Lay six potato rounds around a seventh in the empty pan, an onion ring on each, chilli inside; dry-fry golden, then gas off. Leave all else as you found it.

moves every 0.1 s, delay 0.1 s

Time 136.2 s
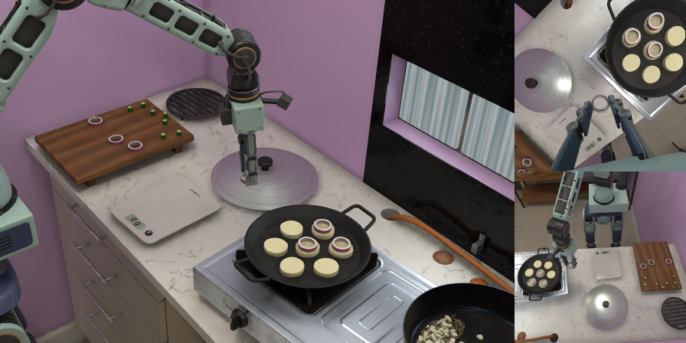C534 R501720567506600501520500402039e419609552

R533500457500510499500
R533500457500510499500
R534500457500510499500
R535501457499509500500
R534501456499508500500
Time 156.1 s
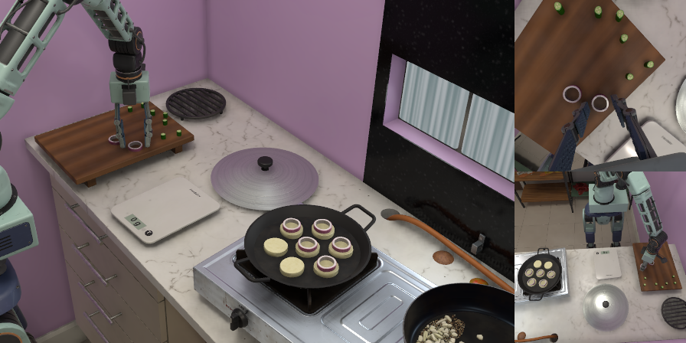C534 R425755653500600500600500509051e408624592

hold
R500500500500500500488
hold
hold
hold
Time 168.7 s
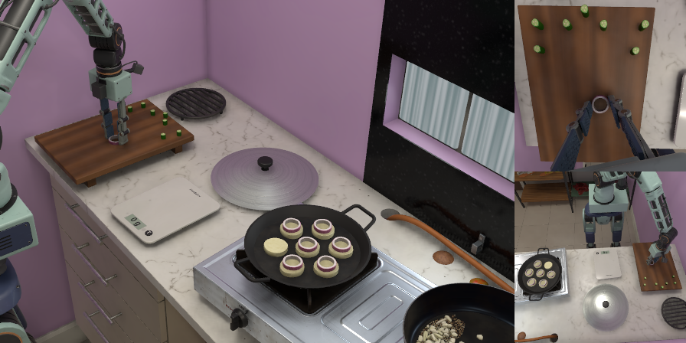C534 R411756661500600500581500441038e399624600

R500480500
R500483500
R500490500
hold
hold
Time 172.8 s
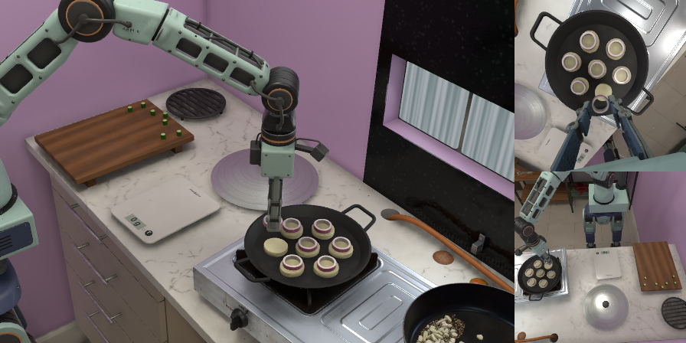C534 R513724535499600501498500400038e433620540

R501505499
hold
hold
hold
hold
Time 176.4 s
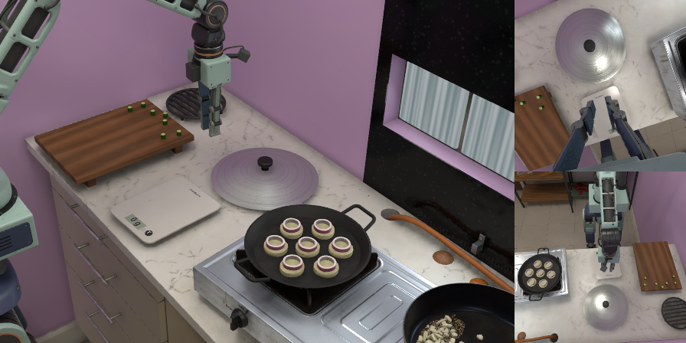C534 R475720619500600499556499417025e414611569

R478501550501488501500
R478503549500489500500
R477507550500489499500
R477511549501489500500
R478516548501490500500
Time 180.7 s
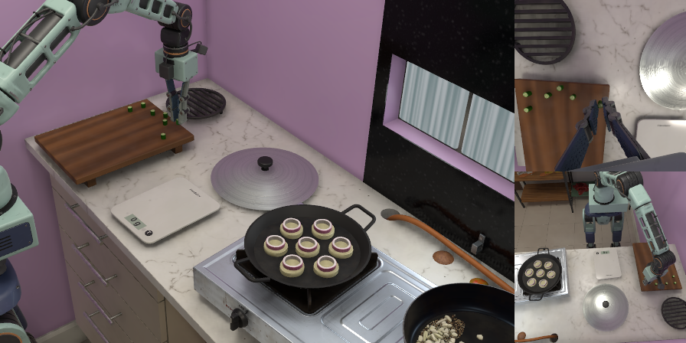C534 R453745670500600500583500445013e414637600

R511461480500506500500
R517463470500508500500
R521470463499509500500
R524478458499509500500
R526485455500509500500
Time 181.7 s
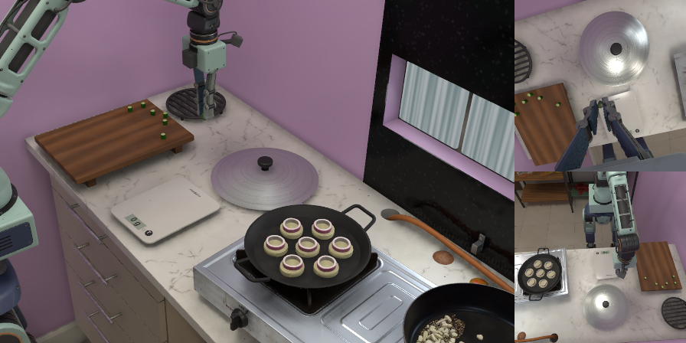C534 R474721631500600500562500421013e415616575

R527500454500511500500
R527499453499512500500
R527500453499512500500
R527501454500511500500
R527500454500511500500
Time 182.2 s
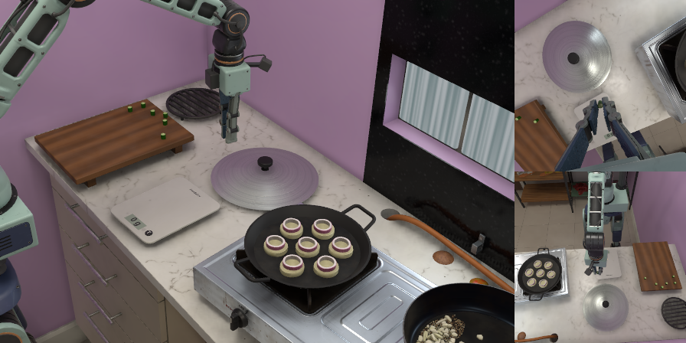C534 R489720604500600500543500410013e420614565

R528500452499511500500
R528500452499511500500
R527500454500510499500
R527500453500510499500
R527500453500510500500
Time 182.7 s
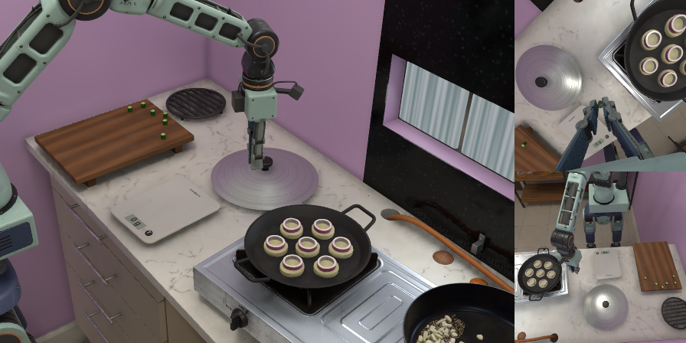C534 R504720578500600500523500403013e426616556

R527500454500510500500
R527501452500509500500
R527500452500508499500
R528501453499508499500
R527503454499507500500
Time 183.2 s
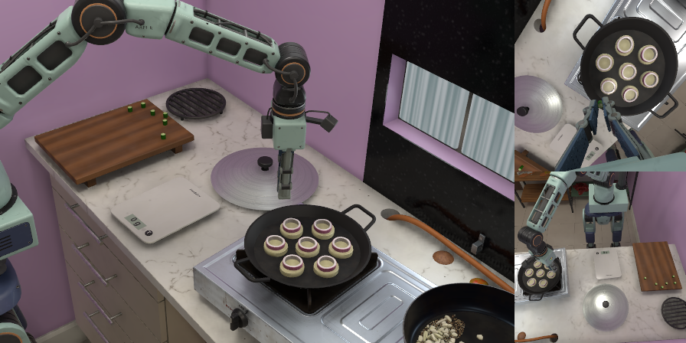C534 R519720552500600501506501400013e435624546

R522506463500505500500
R516508472
R509509483
R504508493
R502505498
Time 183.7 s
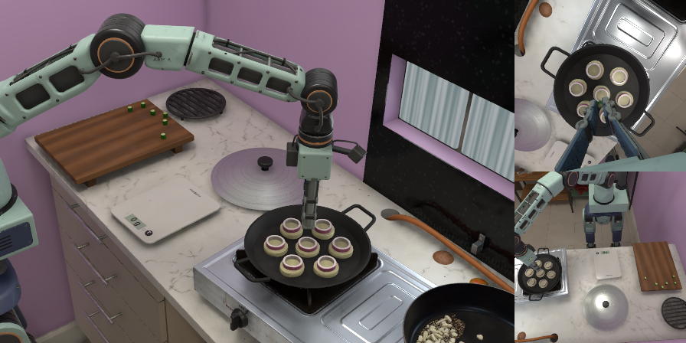C534 R529724534499600500498500400013e444635538

hold
hold
hold
hold
R500508501
R500516501
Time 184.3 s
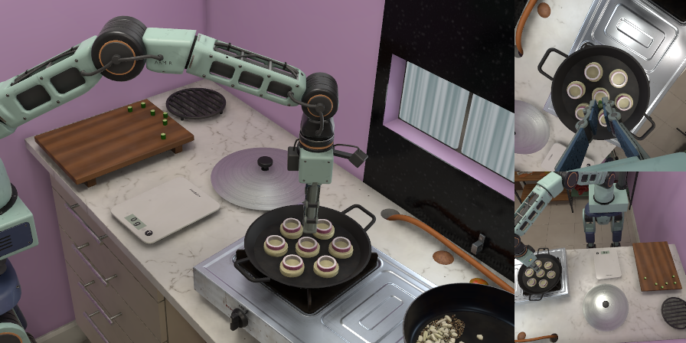C534 R530725533500600500498500400013e444635538

R500518501
R500516501
R500512500
R500507500500500500507
hold
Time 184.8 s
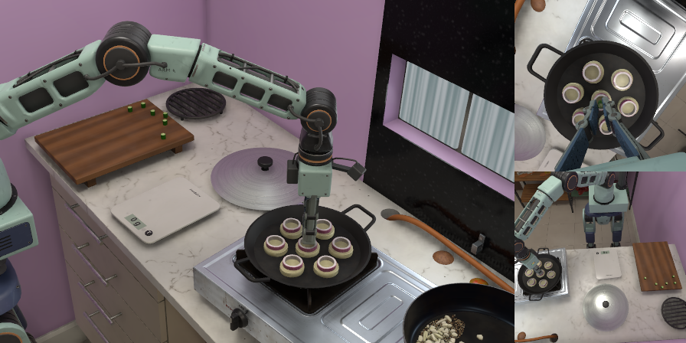C534 R530733533500600500498500400013e446638538

hold
R500500500
hold
hold
R500491500
R498481502
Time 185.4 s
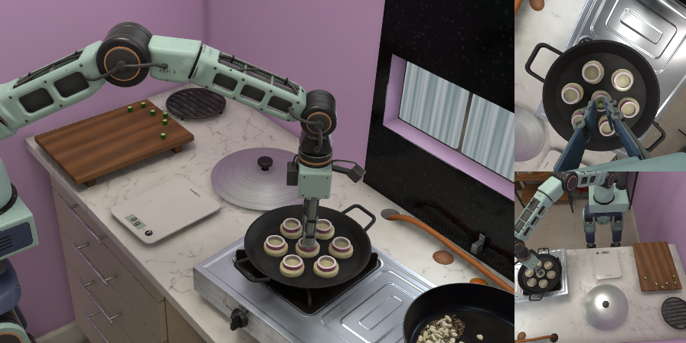C534 R530734533500600500498500400020e446638538

R492475512
R485475523500499500506
R479480534500497499500
R475487542500495499500
R472493546501493500500
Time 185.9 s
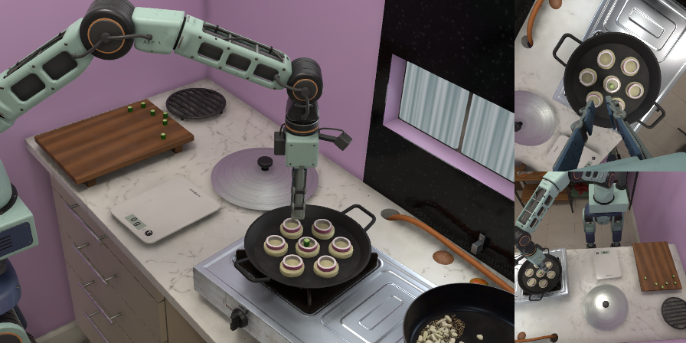C534 R522722545501600500501500400026e439628543

R472497545501492500500
R472499544501492499500
R472499545501491499500
R472500545501490499500
R472500545501490499500
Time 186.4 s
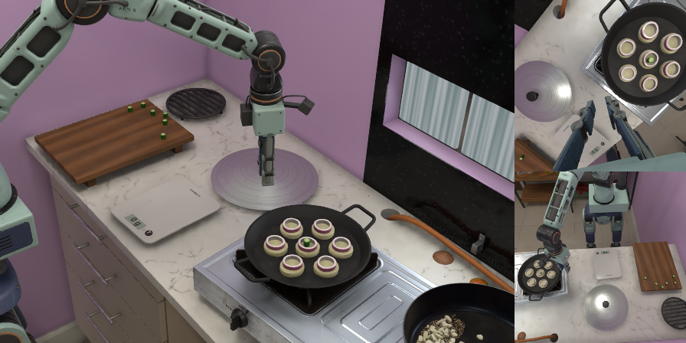C534 R507720570503600502517501401026e427616552

R473500544501491499500
R472500546501490499500
R472500545501490499500
R472499544502490499500
R472500544502489499500
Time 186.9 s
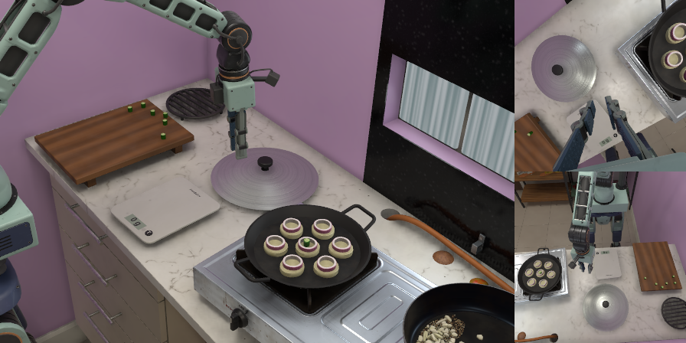C534 R492720595505600504535502406026e418610559

R473500545501489499500
R472500546501489499500
R472500545501489499500
R472500544502489499500
R472500545502489498500
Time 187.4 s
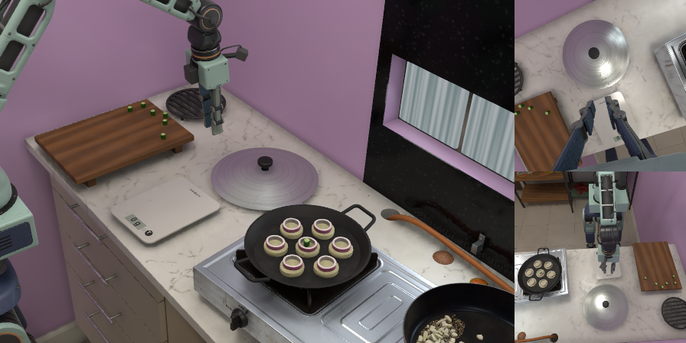C534 R476720621506600508554503416026e412609566

R472501545501488498500
R472500546501488499500
R473500545502489499500
R472500545502489499500
R472500544502490498500
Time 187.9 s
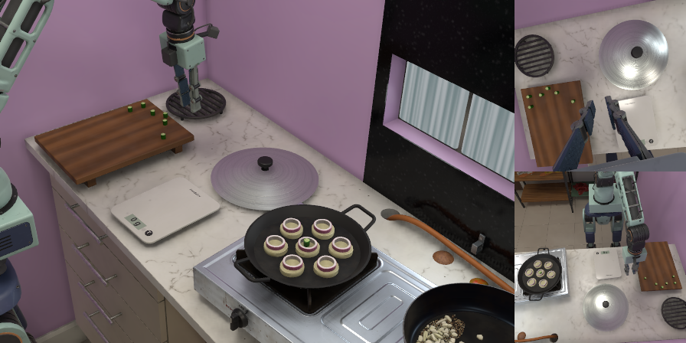C534 R461721646507599512571503430026e408611575

R472500545502490498500
R472500545501490499500
R472500545501489499500
R472502545502490499500
R472504544502491498500e497517522
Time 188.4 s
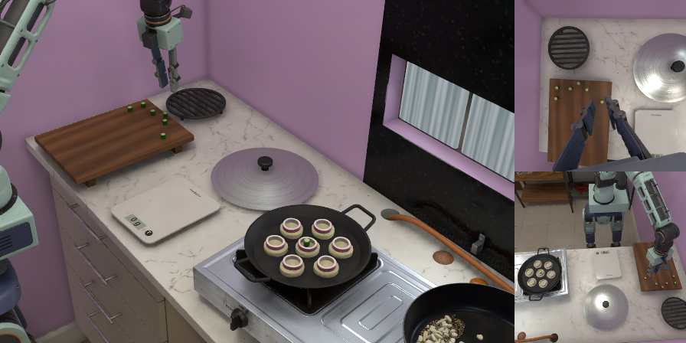C534 R446721671507599515584502446026e404616587

R473507544501491498500e497520524
R474510544502491499500e494523527
R474516543502491499500e493526527
R476522539502492499500
R478530536502493499500
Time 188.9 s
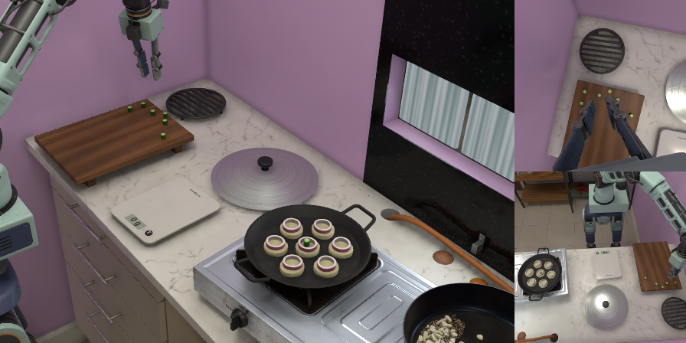C534 R431727695507598518592501461026e401629601

R483537529501494499500
R489536518501496499500
R495531509
R499520503
R500513500
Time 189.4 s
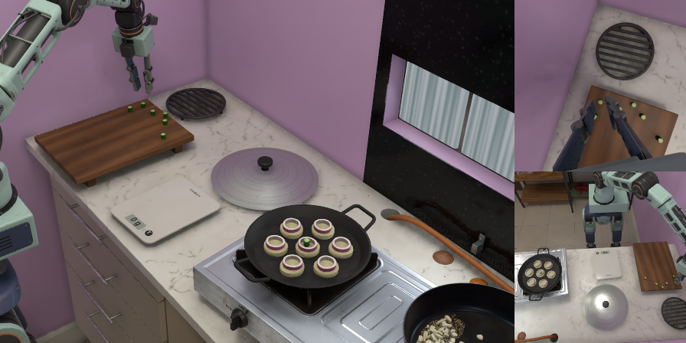C534 R424745706507598519595500468026e399645613

R500505500
hold
R500500500
hold
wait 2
R500507500
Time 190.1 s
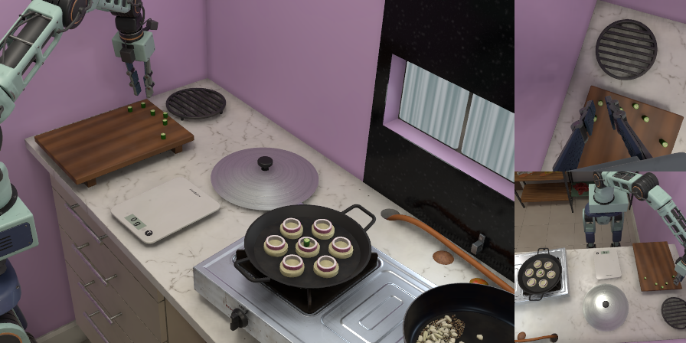C534 R424747706507598520595500468026e399646613

R499514501
R498516501
R499514500
R500510500
R500506500
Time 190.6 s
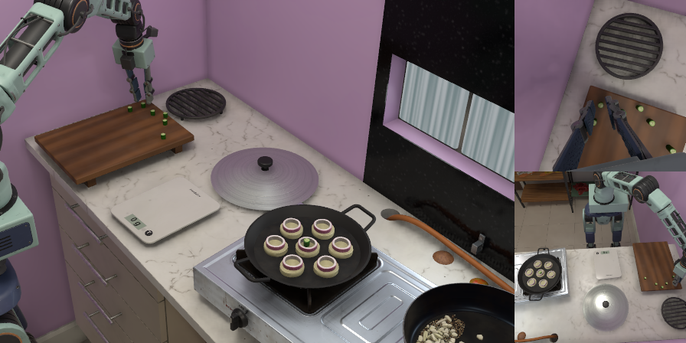C534 R424753706507598520595500468026e399649615

R499503500
hold
R500500500
R500500500500500500487
hold
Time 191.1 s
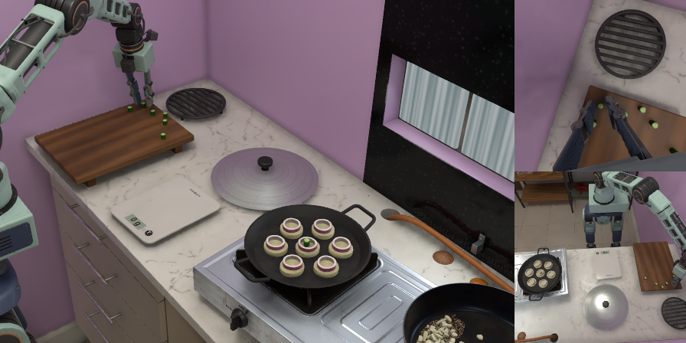C534 R423755707507598520595500468026e399650615

hold
hold
hold
hold
R500490500
R500481500
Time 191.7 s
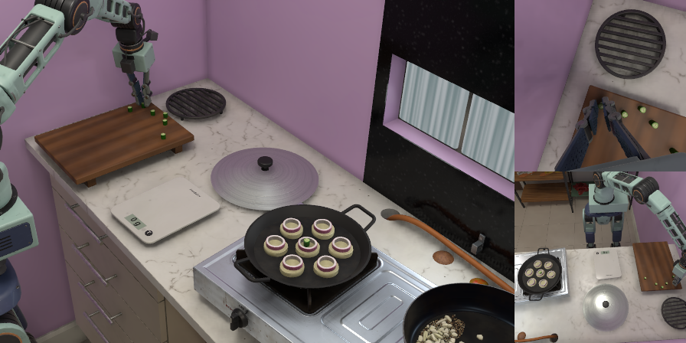C534 R423755706507598520595500468013e399650615

R500479500
R500484500
R500491500
hold
hold
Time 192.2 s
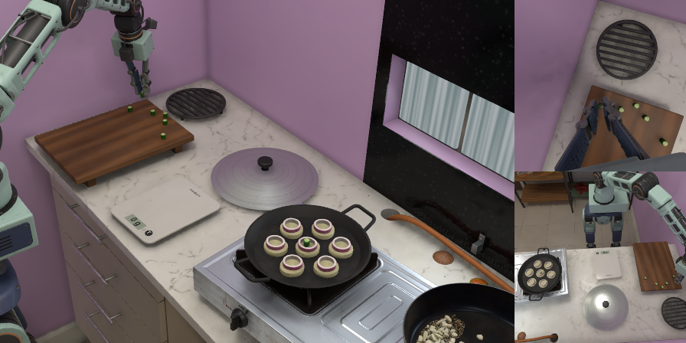C534 R423746706507598520595500468013e399645613

hold
R501489499500501500500
R503476497500503500500
R508465490500505500500
R513463482500506500500
R519465473500506500500
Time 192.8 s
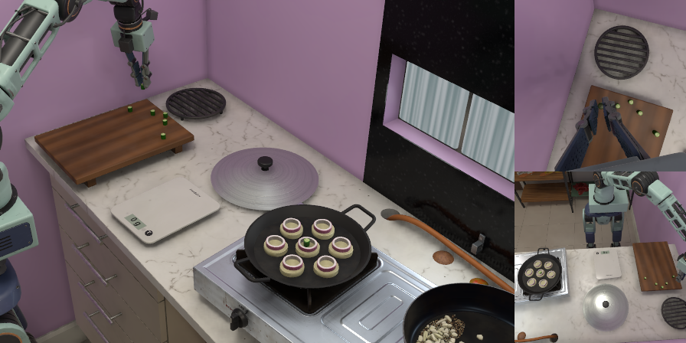C534 R425737705508598520593500464013e398640610

R524471466499507500500
R528478461499508501500
R530484459499508501500
R531491458499508500500
R531494457499509500500
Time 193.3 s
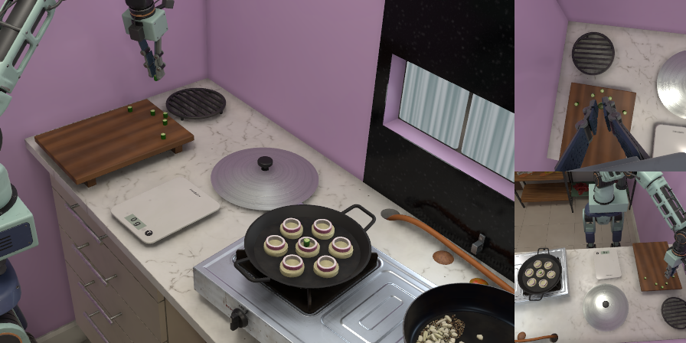C534 R438722686510598519587500451013e401623596

R531497458500509500500
R531498457500509500500
R531500457499510500500
R531500458499510500500
R531500458499510500500
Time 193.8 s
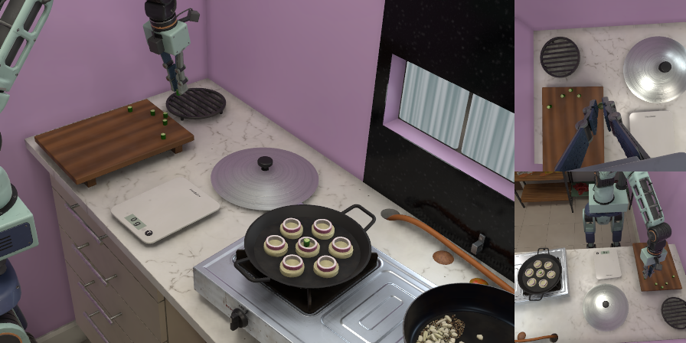C534 R456720662513598517577500436013e405614583

R532500456500510500500
R531500457500510500500
R531500457499510500500
R531500458499510500500
R531500457500511500500
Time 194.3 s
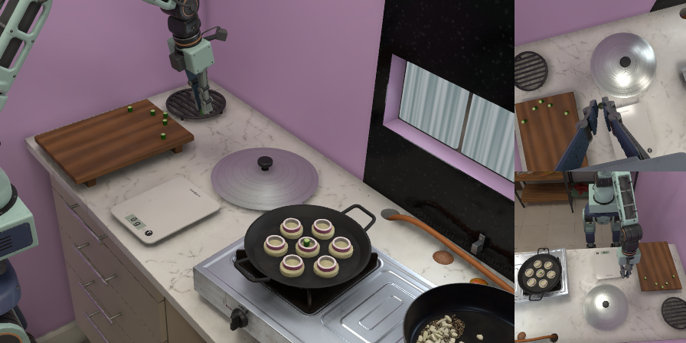C534 R473720637516598513564500423013e408610573

R531500457500511500500
R531500457499510500500
R531500457499510500500
R531500457500511500500
R531500457500510500500
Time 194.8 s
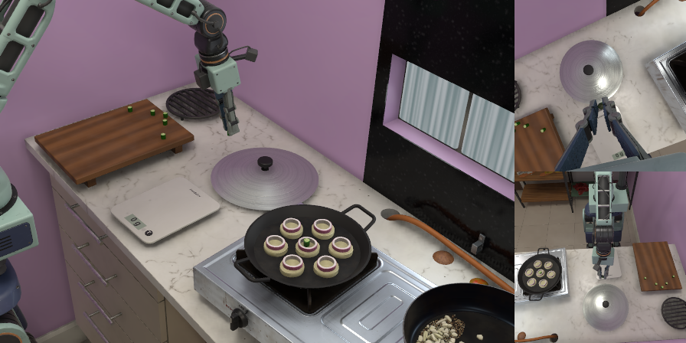C534 R490720613518598510547500412013e413609565

R531500458500510499500
R532501458500510499500
R532500457499510500500
R531500457499509500500
R531500457500509500500
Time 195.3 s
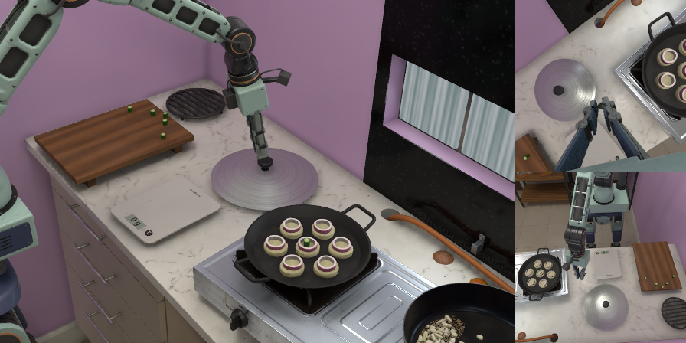C534 R507720589520598506529500404013e420612558

R531500456500509500500e518510483
R532500456500509499500
R532500456500509499500
R531500457500508499500
R531500458500507500500
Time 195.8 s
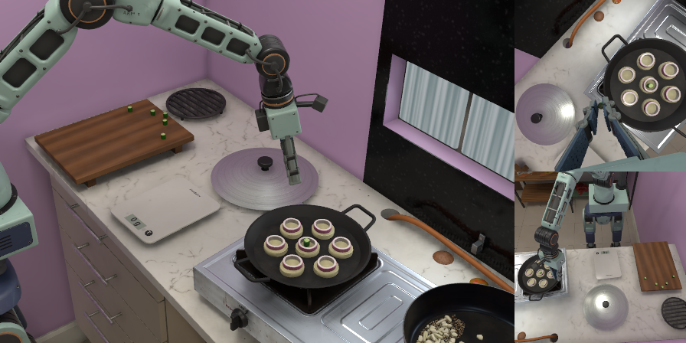C534 R524720565520598503512500401013e430618550

R532500457500507500500
R531501457500507499500
R530502458499506499500
R526505465500504499500
R519508474
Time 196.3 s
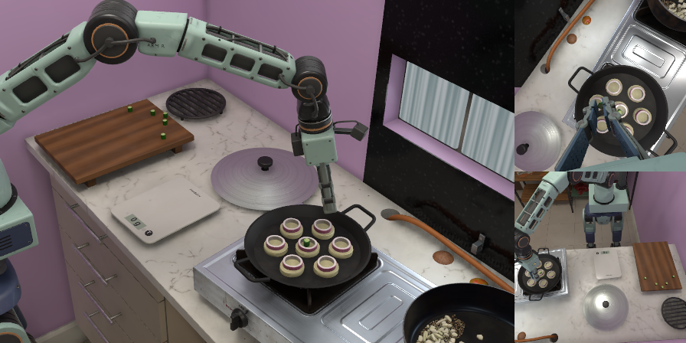C534 R541721541520598500499500400013e441631541

R511508484
R505507493
R502504499
R501501500
hold
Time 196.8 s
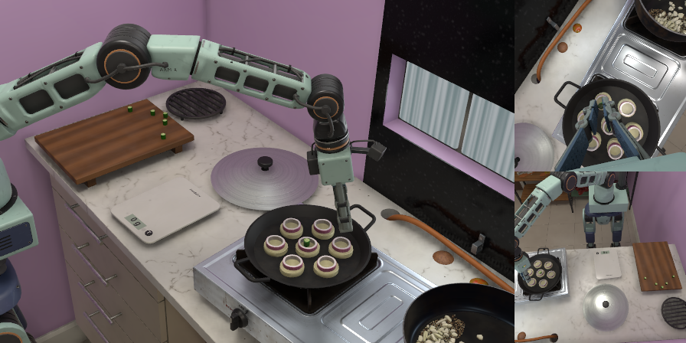C534 R547724533521598500498501400013e446639537

hold
hold
R500508500
R500516500
R500519500
R500516500
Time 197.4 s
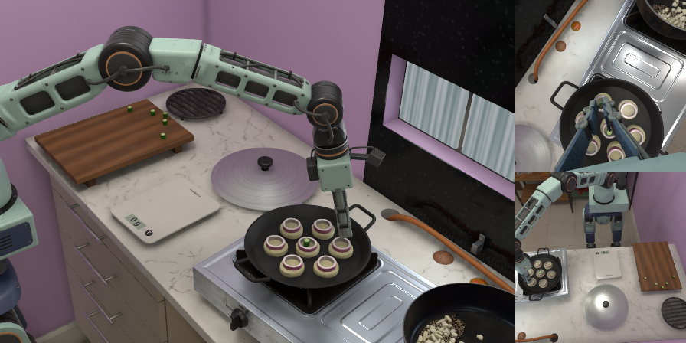C534 R547729533521598500498500400013e447640537

R500511500
R500507500500500500507
hold
hold
R500500500
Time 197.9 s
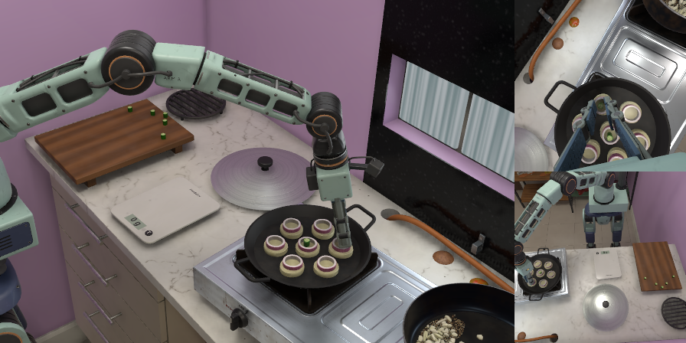C534 R547733533521598500498500400020e447642537

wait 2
R499491500
R498481502
R491475512499499500500
R483476523499498500506
R474481533500496501500
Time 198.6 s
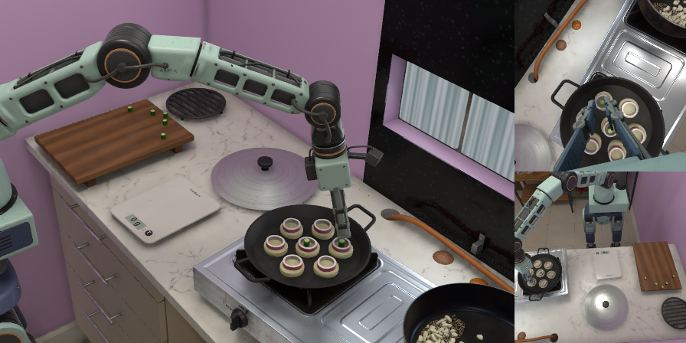C534 R545727535521598500498500400020e445637539

R469487538500494501500
R467494541499492501500
R466498542499492502500
R466499542499491502500
R467499541500491502500
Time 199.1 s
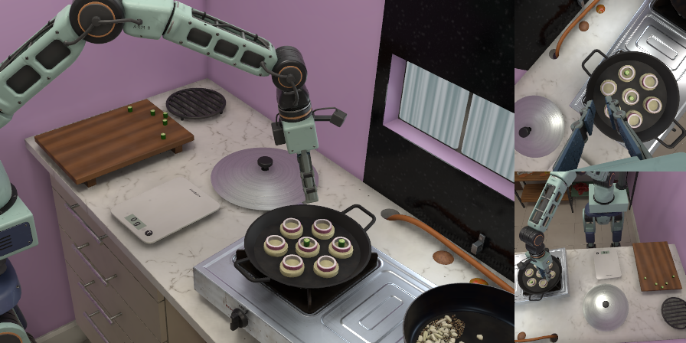C534 R529720556520598501510499401026e433621547

R466500542500490502500
R467500542499490502500
R467500542499490502500
R466500543500489502500
R466500542500489502500
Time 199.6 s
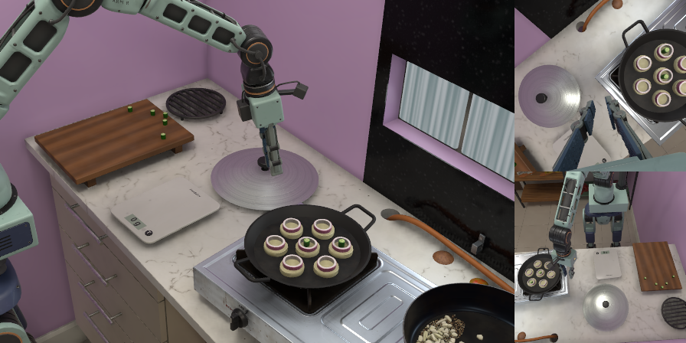C534 R510720580517598503528498404026e423613555

R467500541499489502500
R467500542499489502500
R466501541499489502500
R467500541500489502500
R467500542500489502500
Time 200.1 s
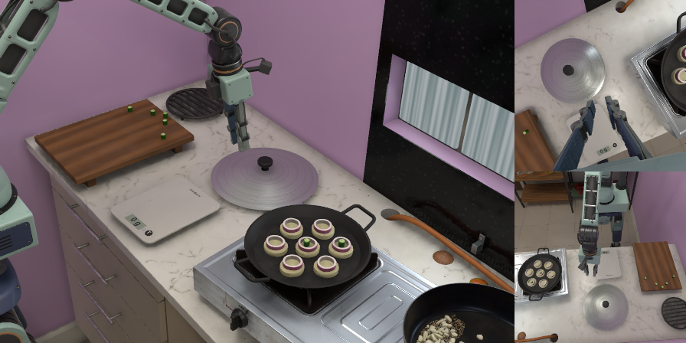C534 R492720603514599505548498412026e415609562

R467500541499489501500
R466500542499489501500
R466500542499489502500
R467501541500490502500
R466502542500490502500
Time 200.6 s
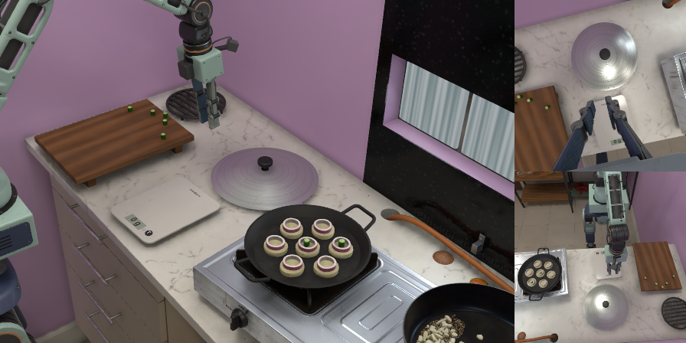C534 R473720626510599505566498425026e410609570

R467504541500490501500
R468507541500490501500
R467511541499491502500
R468516540500491501500
R470522537500492501500
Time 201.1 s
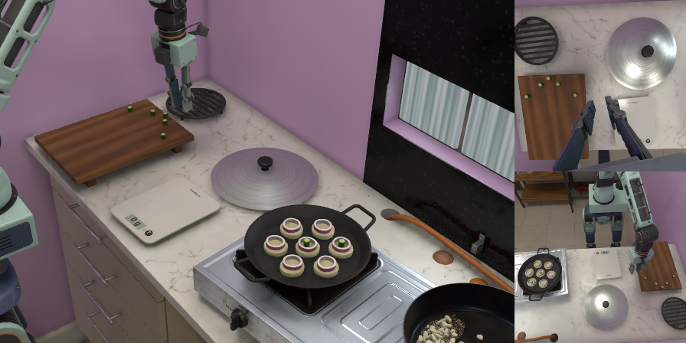C534 R455724649506600506579499438026e407613581

R475530532500493501500
R480537526500493501500
R487536516
R493530508501498500500
R498520503
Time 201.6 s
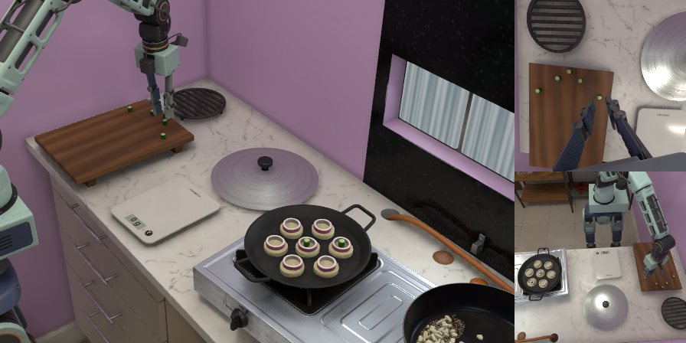C534 R442741665504600505586499449026e407625594

R499512501
R500506500
hold
hold
R500499500
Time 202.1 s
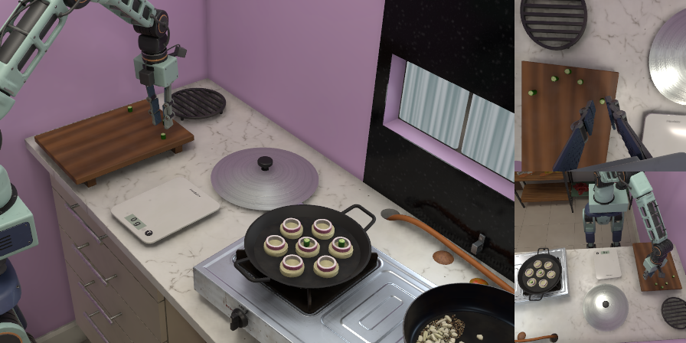C534 R442747666504600506586500450026e408628596

hold
hold
hold
R501507499
R501514499
R501517499
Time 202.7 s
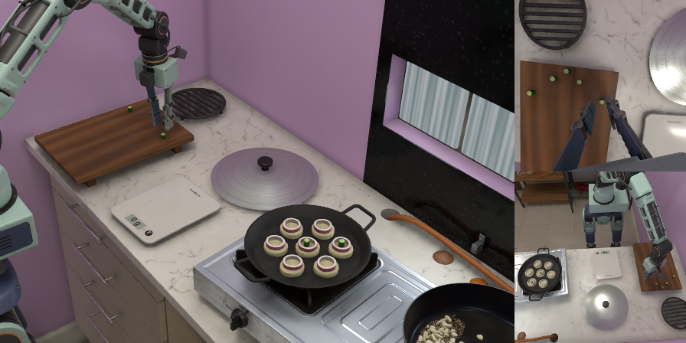C534 R442749666504600506586500449026e409628596

R501515499
R501510499
R500506500
hold
hold
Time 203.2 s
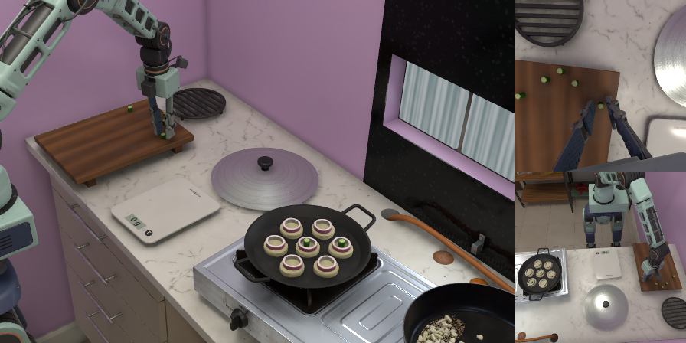C534 R442755666504600506586500449026e410631598

R500500500500500500487
hold
hold
hold
hold
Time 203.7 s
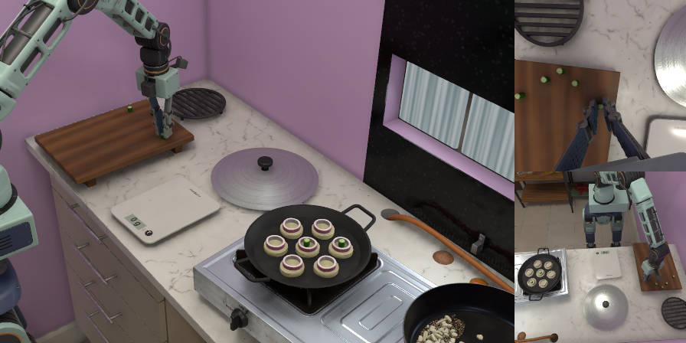C534 R442755666504600506586500449013e410631598

hold
R500491500
R500482500
R500479500
R500483500
R500491500
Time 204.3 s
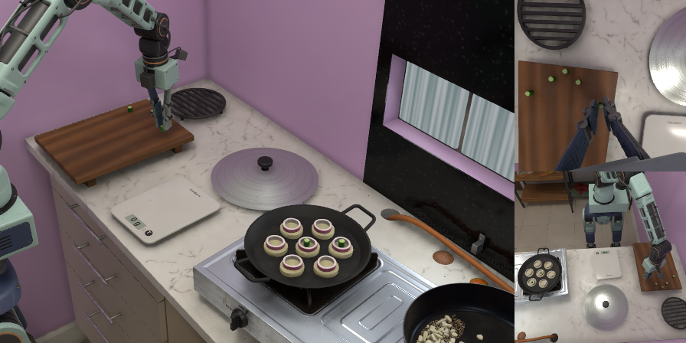C534 R442748666504600506586500449013e409628597

hold
hold
hold
R501489499500501500500
R503476497500503500500e500489489
R508466490500505500500e499484484
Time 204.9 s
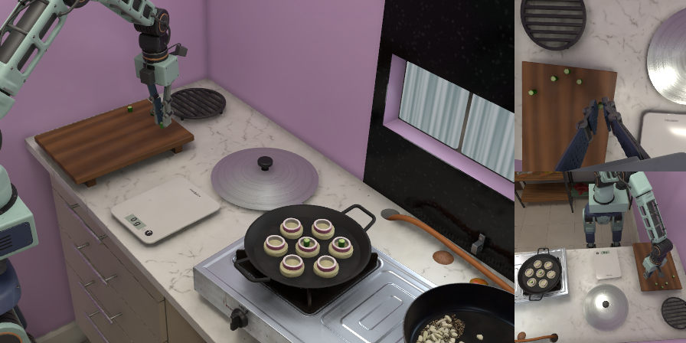C534 R442745666504600506586500449013e408626595

R514461483500506500500
R521464475500507500500
R527470468500508501500
R531478463499509501500
R531485462499510500500
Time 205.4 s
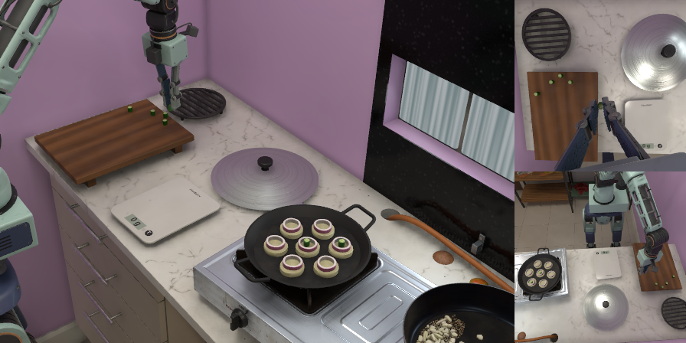C534 R452726654505600506579500439013e408616584

R533490461500510500500
R534493460500510500500
R534497459499510500500
R534499459499510500500
R534500459500511500500
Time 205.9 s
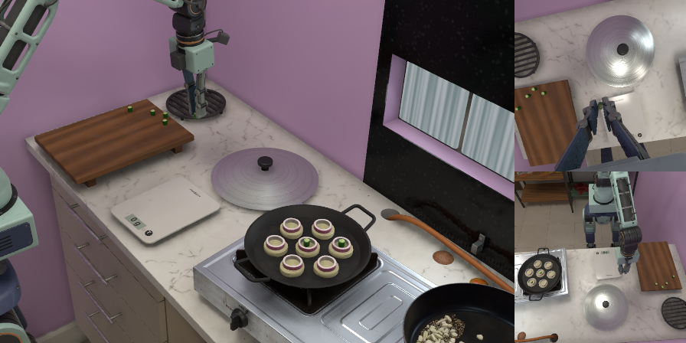C534 R470721632505600505566500425013e411611573

R535500459500511500500
R534500459500511500500
R533500460500511500500
R534500459499511499500
R535500459499511499500
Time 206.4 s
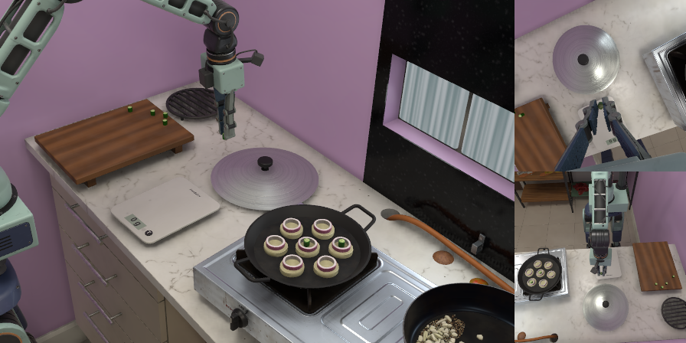C534 R488721610506600504549501413013e417612565

R534500460500510500500
R534500460500510500500
R534500459500510500500
R534500459500510500500
R534500460500510499500
